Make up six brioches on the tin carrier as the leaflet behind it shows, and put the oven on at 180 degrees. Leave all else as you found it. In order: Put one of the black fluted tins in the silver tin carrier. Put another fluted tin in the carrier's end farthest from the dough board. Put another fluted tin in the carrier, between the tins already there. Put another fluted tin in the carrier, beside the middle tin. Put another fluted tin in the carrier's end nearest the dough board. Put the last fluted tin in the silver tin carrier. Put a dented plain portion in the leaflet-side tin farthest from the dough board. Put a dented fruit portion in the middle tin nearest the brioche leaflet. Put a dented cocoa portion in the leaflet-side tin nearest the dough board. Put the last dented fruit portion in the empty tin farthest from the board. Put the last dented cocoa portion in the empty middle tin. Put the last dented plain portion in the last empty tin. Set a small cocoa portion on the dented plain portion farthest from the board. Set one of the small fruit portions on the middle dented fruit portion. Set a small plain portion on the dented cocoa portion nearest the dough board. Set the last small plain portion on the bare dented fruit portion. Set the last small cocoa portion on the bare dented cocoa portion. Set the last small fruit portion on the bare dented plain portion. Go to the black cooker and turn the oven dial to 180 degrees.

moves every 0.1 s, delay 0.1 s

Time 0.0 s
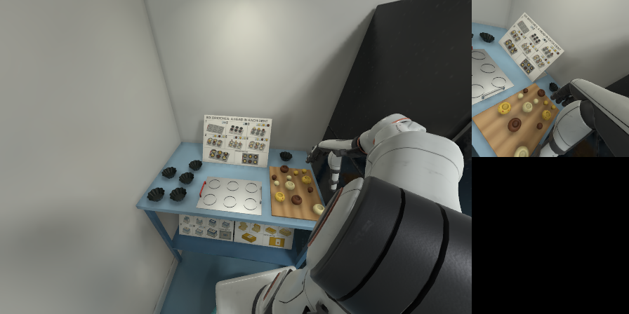C539 R589615365501600500482500598136t521485675i530648677m506649678r482650673l460647646e532534258 E490539

hold
Ri499500500m500498500
Ri497500500m500473498r500485502l500497502
Ri494500500m501437479r501441491l502469509
Ri493500499m502425446r502417458l509424494
Rm503448440r503433425l510416454
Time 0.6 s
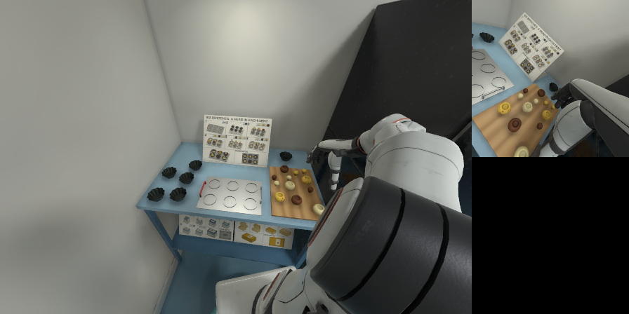C539 R589615365501600500482500598117t521484675i525648677m506597664r483604669l462623654e532534258 E490539

Rm502480460r502472437l506449436
Rr501496469l501488453
R500500500m500499491r501500493l500502480
Rr500500497l501500495
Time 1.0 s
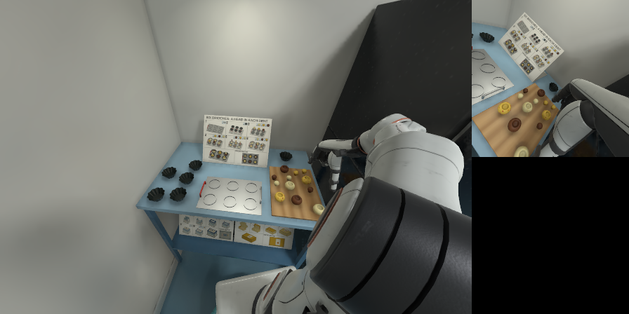C539 R589614365501600500482500598097t521484675i522643678m509562611r485557596l469554590e532534258 E490539

R500502500r500500498l501500497
R500508500l501501498e500508500
R499516500e500517500
R499522499e500521500
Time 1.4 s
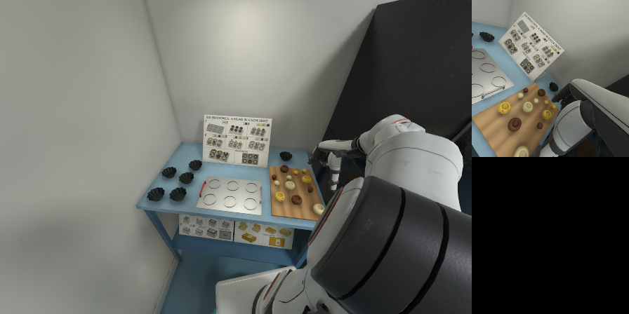C539 R589615365501600500482500598097t521484675i522643678m509562606r486557594l470555585e532535258 E490539

R500524499e500520500
R500523500e500520500
R500520500e500520500
R500519500e500520500
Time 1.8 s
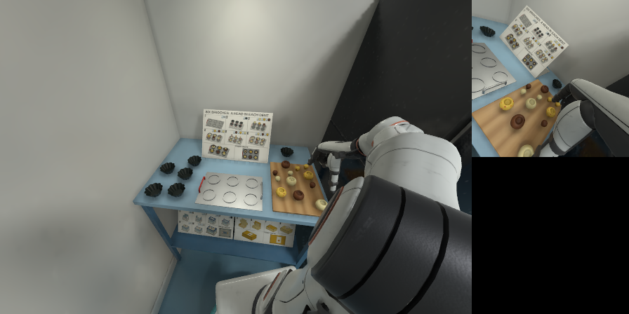C539 R589616365501600500482500598097t521484675i522643678m509562606r486557594l470555585e532535259 E490539

R500519499e500520500
R499519499e499520499
R499518500e499520499
R500514500e499520499
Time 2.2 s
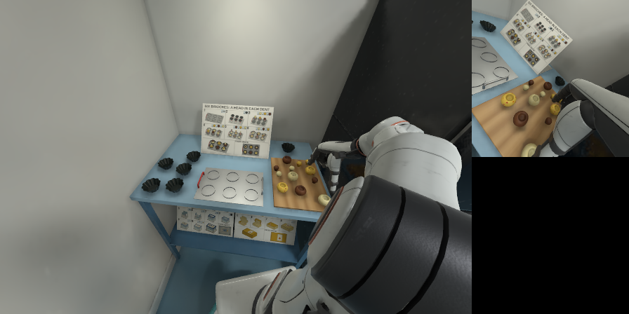C539 R589616365501600500482500598097t521484675i522643678m509562606r486557594l470555585e532534259 E490539

R500507500e499514499
hold
hold
hold
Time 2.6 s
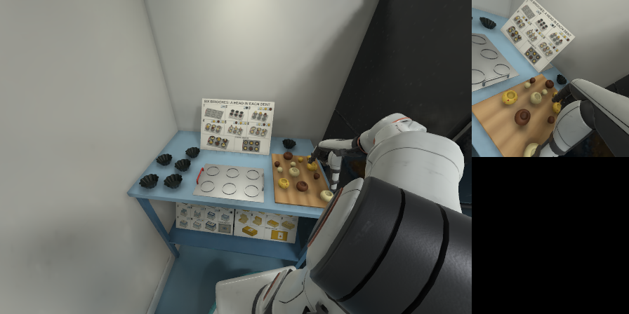C539 R589614365501600500482500598097t521484675i522643678m509562606r486557594l470555585e531534258 E490539

hold
R499501508t500501500i500501500
R499501518t500506501i500495500
R499503530t500511501i500490500
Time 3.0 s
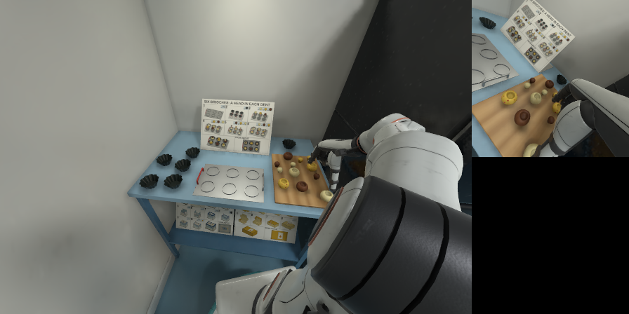C539 R589614366501600500482500598096t521485675i522643678m509562606r486557594l470555585e532534259 E490539

R498504540t500515501i500488500
R497505546t500513501i500489500
R496504548t500512500i500495500
R497504548t500505500i500496500
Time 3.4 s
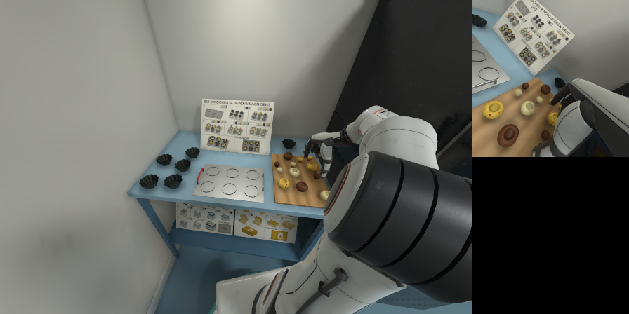C539 R588616385500600499482501598071t522502677i522628678m509562606r486557594l470555585e542535273 E490539

R497504548t500503500
R497504550t500502500i500497500m500500499l500500499
R496503549502500500500t500509500i500490500m500500496r500501497l500501497
R497503548t499500500i500499500m500501500r500501500l500500499
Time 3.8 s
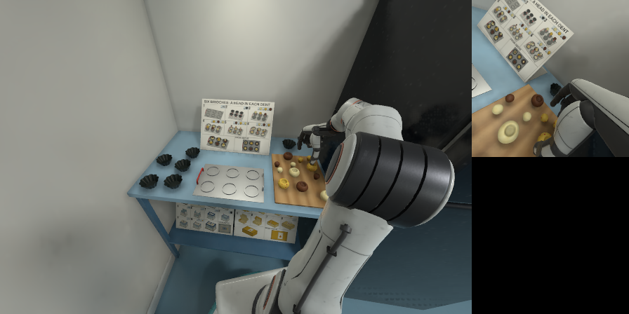C539 R587618407500600498482502598063t522508677i522624678m509562605r486557594l470555585e550539289 E490539

R497504548t500498500m500500501r500500501l500500501
R497504549
R497504549t500499500
R497503548l501500500
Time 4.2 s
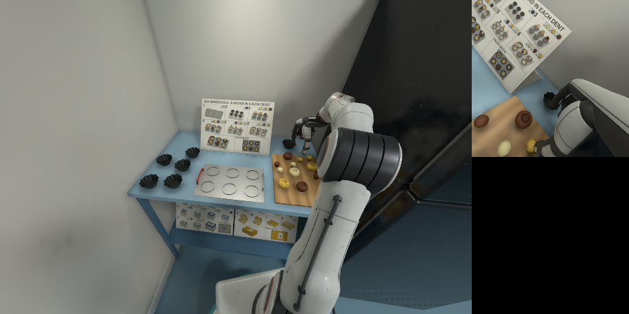C539 R585620429500600498482502598063t521508677i522624678m509562605r486557594l469556585e555549307 E490539

R497503545502500500500
R497502540
R498502532
R499500524
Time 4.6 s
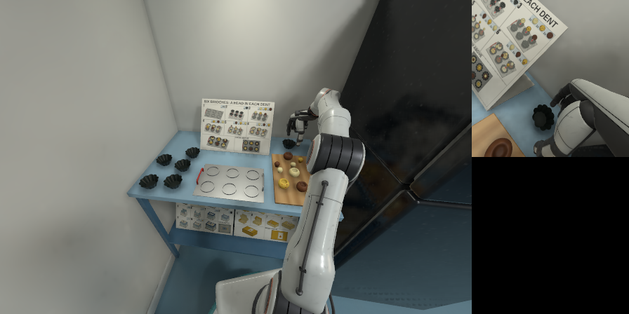C539 R584622446500600498481502598063t521508677i522624678m509562605r486557594l470556585e558559319 E490539

R500500515
R500499507
hold
hold
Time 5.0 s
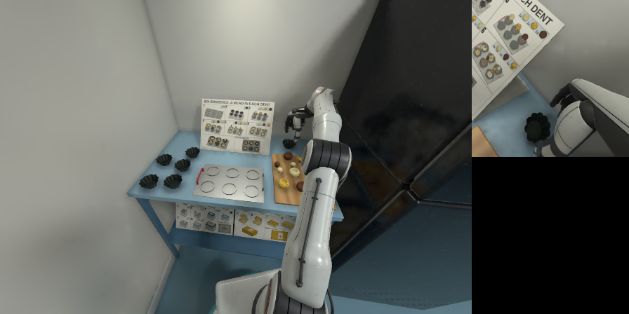C539 R584622453500600499481501598063t521508677i522624678m509562605r486557594l470556585e559566326 E490539

hold
R499499499
hold
R498498498
hold
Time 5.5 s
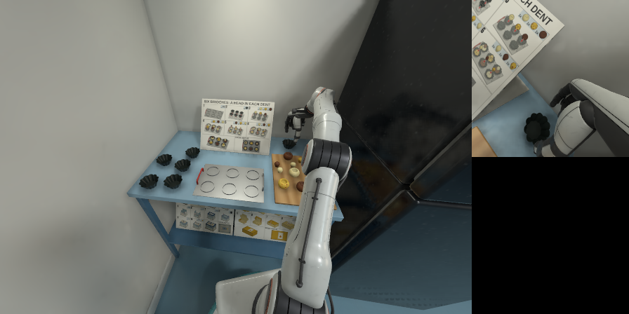C539 R584622454500600500482500598063t521508677i522624678m509562605r486557594l470556585e559566326 E490539

hold
hold
R500505499
R500513498
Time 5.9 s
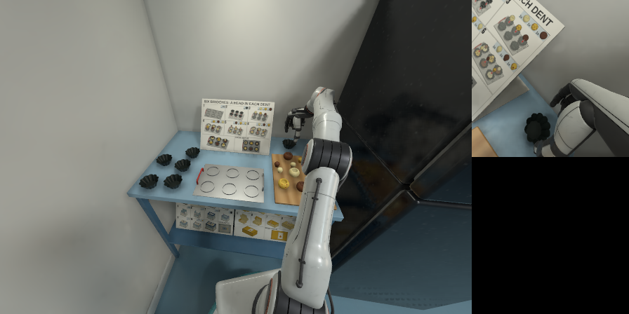C539 R584622453500600500482500598063t521508677i522624678m509562605r486557594l470556585e559566325 E490539

R501521498
R501524497
R501524498
R500522498
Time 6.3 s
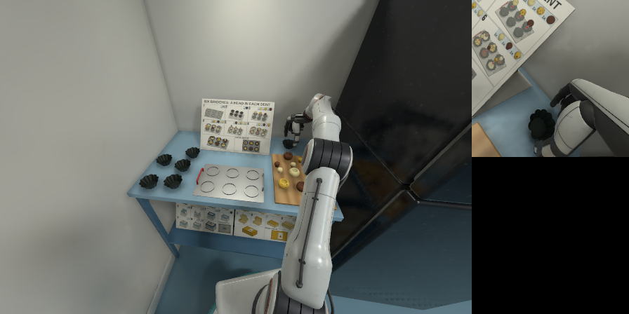C539 R584631453500600500481500598063t521508677i522624678m509562605r486557594l470556585e559565325 E490539

R500516499
R500510499
R499504499
R499501499
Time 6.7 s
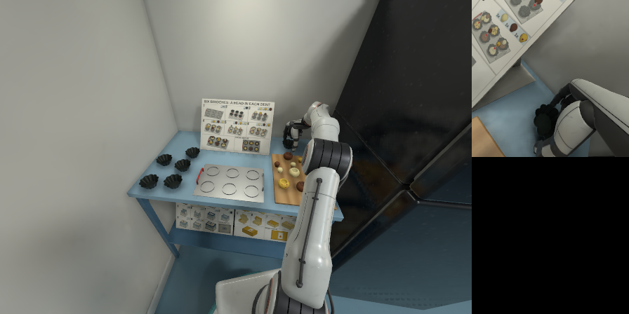C539 R584638453500600500481500598064t521508677i522624678m509562605r486557594l470556585e559566325 E490539

Ri499501500
hold
Ri499502500
R500503498
R500505498
R500499499500500500500
Rt500502500i500498500
Rt500506500i501494500m500500497r500501497l500500497
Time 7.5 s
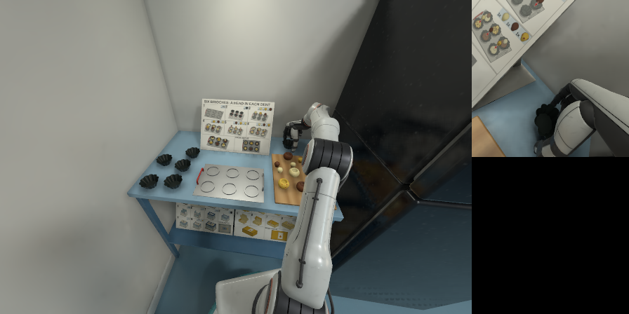C539 R584638453500600501481499598064t521508677i521625678m509562605r486557594l470556585e559565325 E490539

Rt500508500i501492500m500500495r500500496l501500496
Rt501507500i501493500r500500496l501501496
Rt500505500m500500495r500500496l501501496
R499499499499500500500t500506500i500494500m501500496r500500496
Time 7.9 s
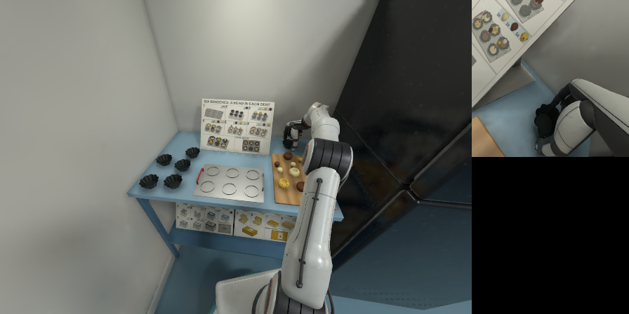C539 R584638453500600501481499598053t522515677i522617678m509562600r486557589l470556580e559565325 E490539

R499496497m501500496r500501496l500501497
R499494495t500504500i500495500m500500496r500501496l500501497
R499494496t500504500i500496500m500501497
R499496498t500499500i500499500m500500502r500500502l501499502
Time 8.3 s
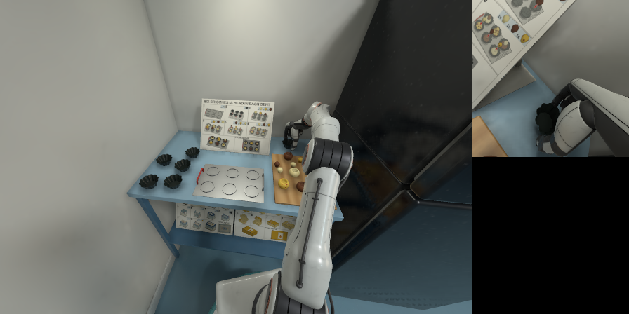C539 R584637452500600500481500598045t522520677i522612678m509562595r486558585l470558577e559565324 E490539

Rt500503500i500498500m500500512r500499510l501498509
Ri500496500m500500509r500499508l500498507
Rt500504499m500500502r499501501l500500501
Rt500504499i500495499m500500496r500501496l500501497
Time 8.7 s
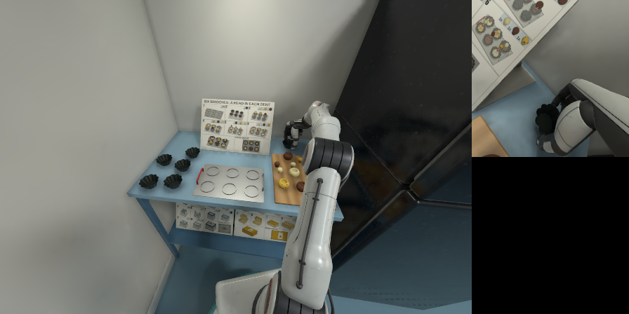C539 R584637452500600500481500598043t522522677i522610678m509562604r486557592l470556583e559564324 E490539

Ri500495499m500500495l501501497
Rt500504500r500501497l501500498
Rm500500498l500500498
hold
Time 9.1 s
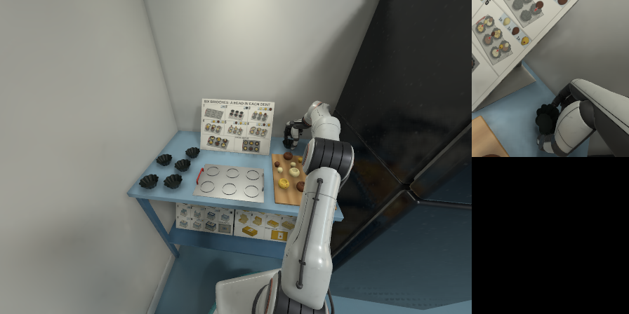C539 R584637452500600500481500598042t521522676i521608678m509562598r486558587l470557579e559564324 E490539

hold
R500490499
R500479499
R499465499
R497457496
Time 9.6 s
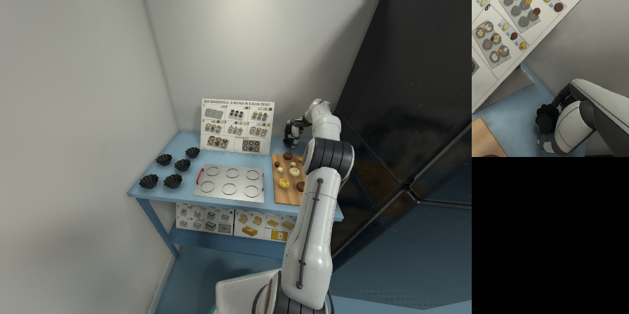C539 R584631452500600500481500598041t521522677i521608678m509562598r486559587l469557578e558564324 E490539

R489460486
R480469475
R474484467
R470495462
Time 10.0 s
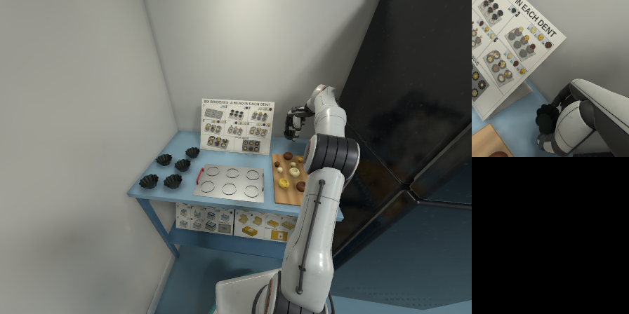C539 R580617446500600500482500598041t521523677i521608678m509562598r486559587l469557578e555557317 E490539

R468501460
R467502458
R467502459
R466502460499500500500
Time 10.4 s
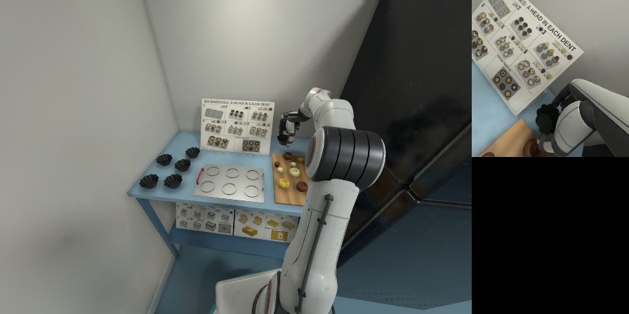C539 R566617429500600501482499598041t521523677i521608678m509562598r486559587l469557578e547543299 E490539

R464501461
R463501462
R462502465
R460502467
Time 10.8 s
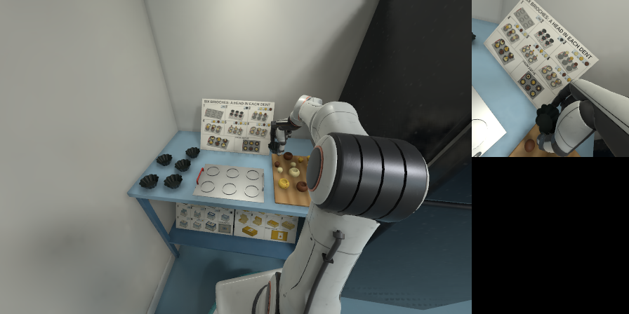C539 R549618410500600501482499598041t521523677i521608678m509562598r486559587l469557578e538535277 E490539

R459502468
R460502470
R465502474
R470501479
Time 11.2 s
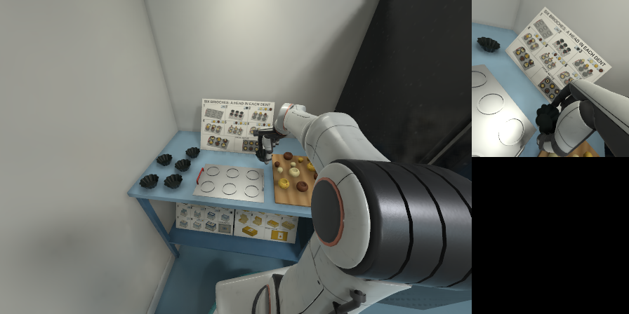C539 R533619398501600501482499598041t521523677i521608678m509562598r486559587l469557578e535534265 E490539

R478500484t500504500m500500499r500500499
R486500489t500503500i500498500
R493500495t500502500m500500501r500500501l501500501
Rt500501500m500500502
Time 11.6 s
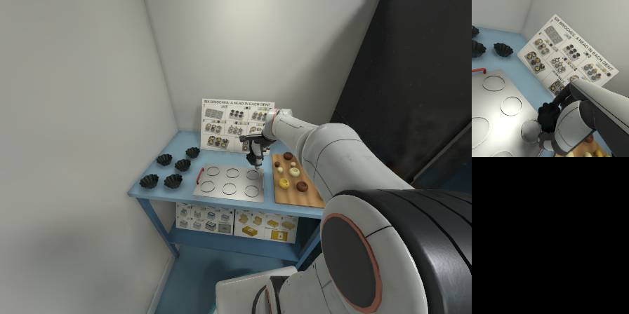C539 R523620390500600501482499598036t521526677i522605677m509562597r486558586l469557578e535534258 E490539

Rm500500503r500500502l501500502
Rr500499502
R500499499m500500502r500499502l500499502
Rm500500502r500499502
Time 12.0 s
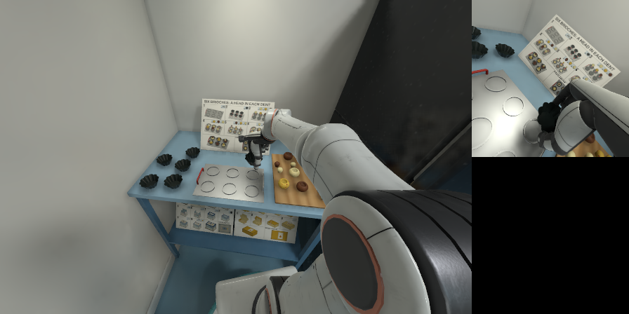C539 R522620390500600500482500598036t521526677i522605678m509562600r486558589l470556581e535534258 E490539

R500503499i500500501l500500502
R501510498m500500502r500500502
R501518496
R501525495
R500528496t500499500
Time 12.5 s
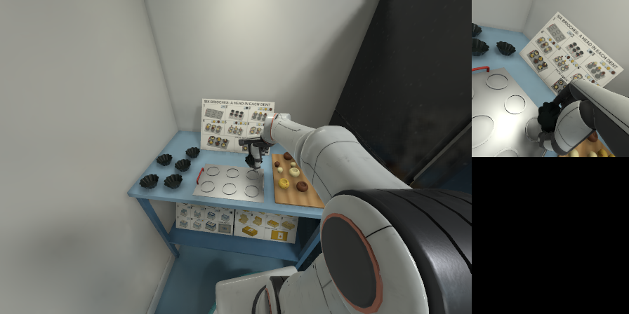C539 R522624390500600500482500598036t521526677i521605679m509562603r486557591l469556583e535534258 E490539

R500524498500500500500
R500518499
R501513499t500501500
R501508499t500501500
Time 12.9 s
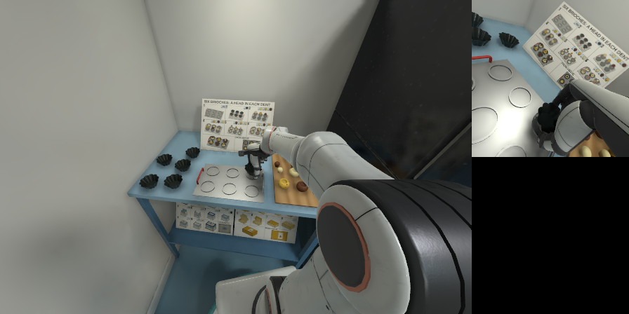C539 R522636389500600500481500598037t521525677i521605679m509562603r486557592l469556583e535534262 E490539

Rt500501500i500500499
R500500499t500499500i500501500
Rt500498500i500502500
Rt500497500i500503500
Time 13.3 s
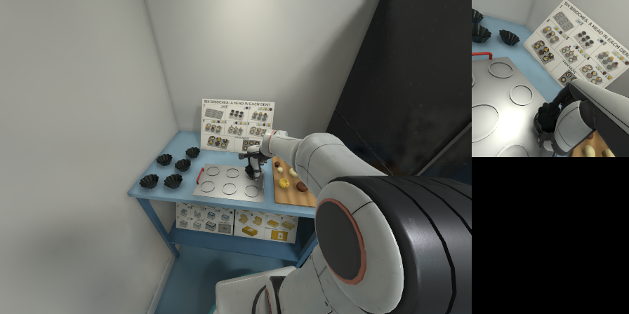C539 R522637389500600500482500598038t521525677i521606678m509562603r486557592l469556583e535534262 E490539

Rt500496500i500503500
Rt500492500i500508500m500500501r500500501l500500501
Rt500488500i500512500m500500502
Ri500511500r500500502l501499501
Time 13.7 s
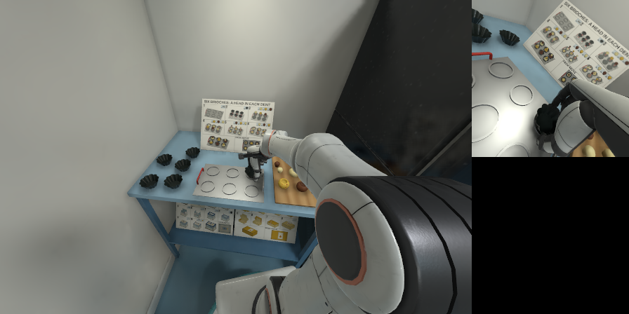C539 R522637389500600500481500598048t521518677i521613678m509562604r486557592l469556583e535534262 E490539

Rt500496500l501499501
Rt500499500
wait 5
R501500500
R502500500
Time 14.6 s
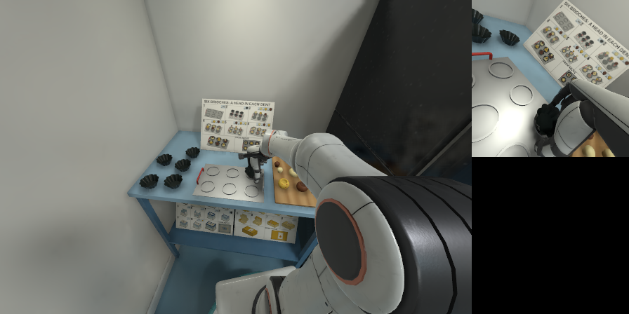C539 R522637389500600500481500598060t521511677i521622678m509562605r486557594l470555584e535534262 E490539

hold
hold
hold
R500491499
R500481500
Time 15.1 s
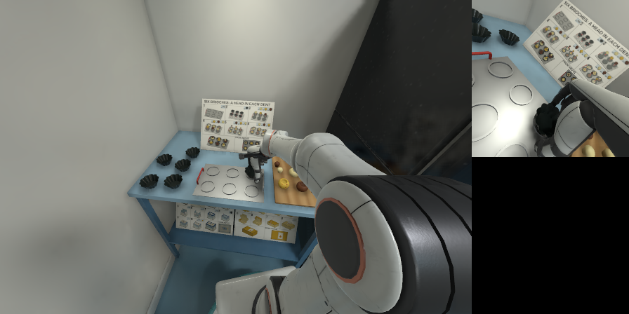C539 R523637389500600500481500598060t521511677i521622678m509562605r486557594l470555584e535534262 E490539

R500468500
R498460500t500497500i500503500
R488460502500499500500
R475465504499497500500
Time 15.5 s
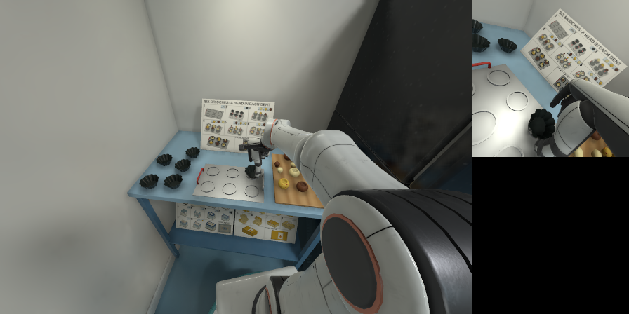C539 R522623389500600501482499598062t521509677i521624678m509562605r486557594l470555584e535534257 E490539

R463481506499495500500
R455495507499495500500
R451502508500495500500
R451503508500494501500
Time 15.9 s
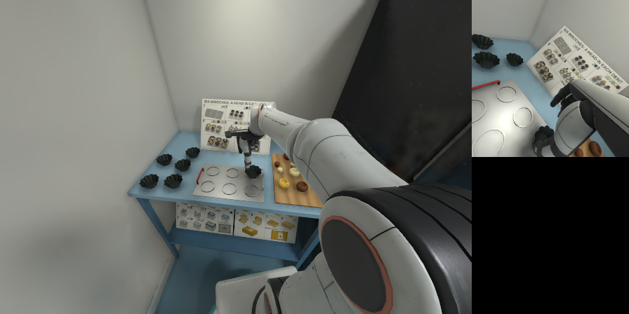C539 R505616391501600499475501597064t521508677i521625678m509562605r486557594l470555584e535534262 E490539

R451502507500494501500
R451502507501495501500
R451503507501495501500
R452503507501494501500
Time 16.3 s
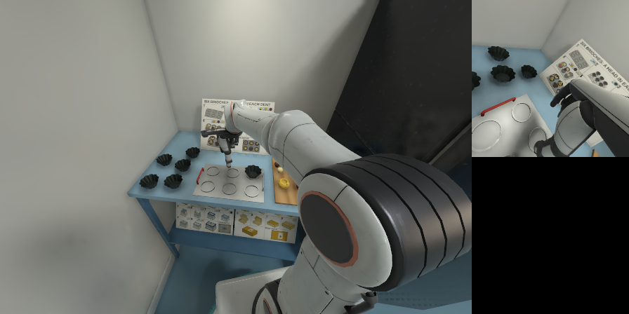C539 R485617394501600499468501595064t521508677i521625678m509562605r486557594l470555584e533534269 E490539

R452503507501494502500
R452502507500495502500
R451502507500495502500
R452502507501495501500
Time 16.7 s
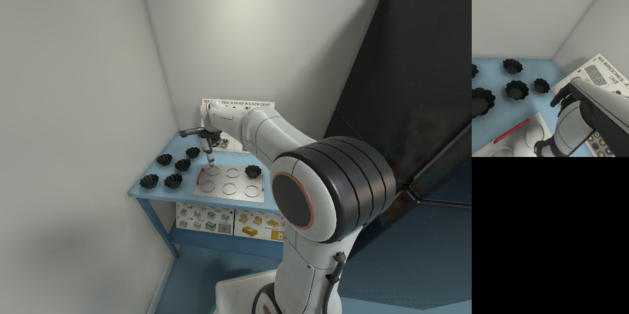C539 R464618398501600499461501592064t521508677i521625678m509562605r486557594l470555584e526536279 E490539

R452503507501495501500
R453503507501494502500
R460502506501495502500
R468501505501496501500
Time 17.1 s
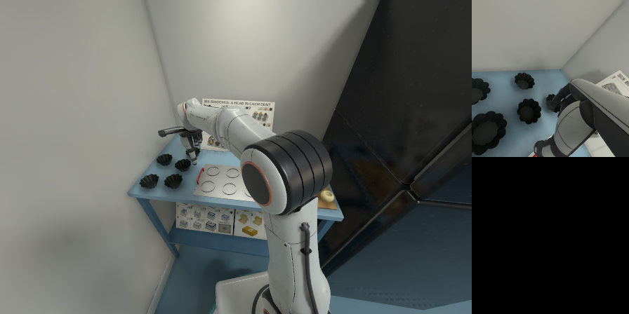C539 R442620401501600499453501588064t521508677i521625678m509562605r486557594l470555584e518540289 E490539

R478500504
R486499502500499502500
R494499500500499502500
hold
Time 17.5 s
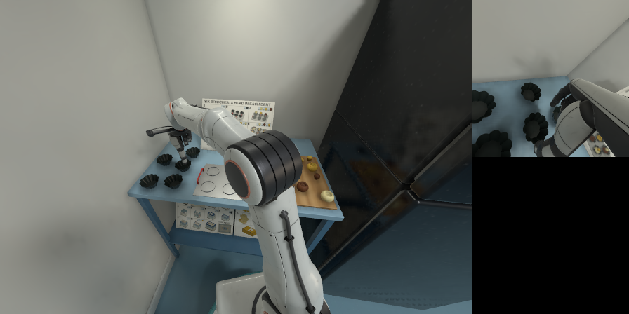C539 R431620402501600499450501586064t521508677i521625678m509562605r486557594l470555584e512543294 E490539

hold
hold
hold
hold
R502498499
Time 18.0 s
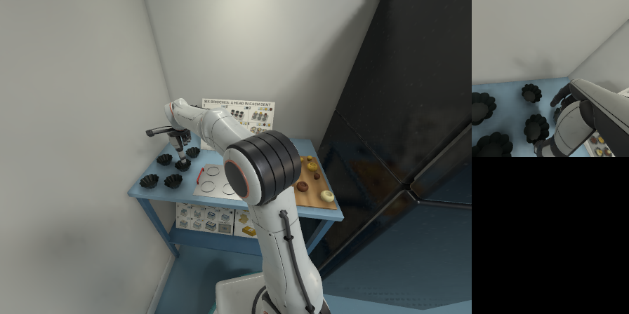C539 R431620403500600500449501586064t521508677i521625678m509562605r486557594l470555584e512543294 E490539

hold
hold
hold
R502505498500499500500
R503512497501498500500
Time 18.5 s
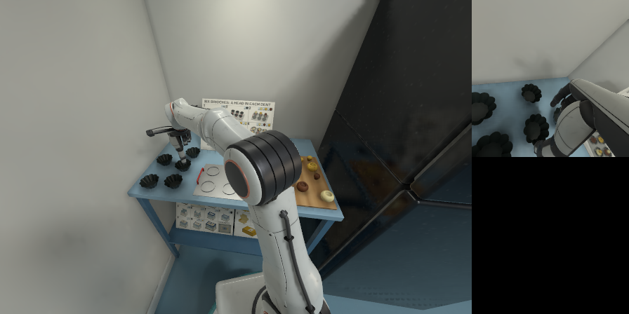C539 R431620403500600500449500586064t521508677i521625678m509562605r486557594l470555584e512543294 E490539

R504520497501498500500
R504523496500498501500
R503523497
R502521498t500503500i500498500
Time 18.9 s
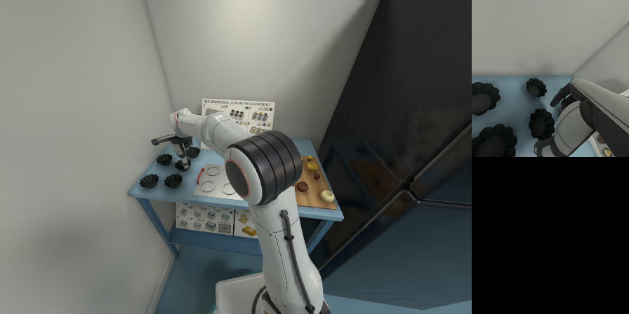C539 R432630401500600500446500584064t521508677i521625678m509562605r486557594l470555584e512543294 E490539

R502517498t500509500i500493500
R502512499t500512500i500489500
Rt500511500i500489500
R501499499t501500500i500499500
